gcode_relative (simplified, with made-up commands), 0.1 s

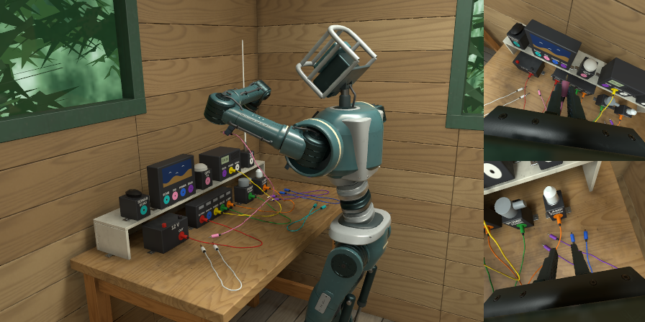R 444 -396 981, 50 0 -86, 0 -100 0, 27. L 478 48 1228, 62 16 -77, 25 -97 0, 12. Base. Camera -493 1423 1559, 53 -80 -26, -84 -55 -3

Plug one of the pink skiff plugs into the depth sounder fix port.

T2 G91 G1 X-8.0 Y-5.4 Z29.9 A0.3 B-1.7 C-4.9 S0.0
